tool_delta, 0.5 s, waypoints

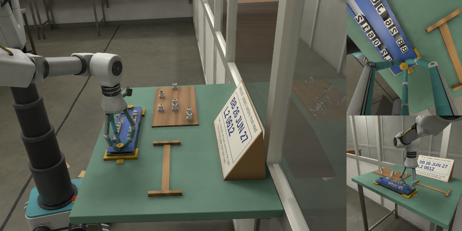R -216 637 907, 0 100 0, 48 0 -88, 18, tips 0 -16 198, 13 3 198, -13 11 199. Base. Camera 680, -3 50 86, 100 5 0

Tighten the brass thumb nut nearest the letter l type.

R500500499500500500508t500496500i504502500m496502500
